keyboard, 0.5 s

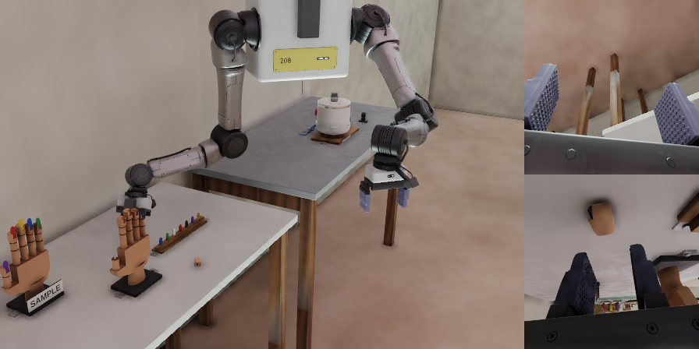R -404 882 1687, -11 87 -49, 98 1 -19, 36. L 317 668 1436, 0 100 0, -96 0 -27, 94. Camera 1719, 0 38 93, 100 0 0

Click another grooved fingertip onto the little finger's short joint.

R> a1 f5 w4 e1 l1
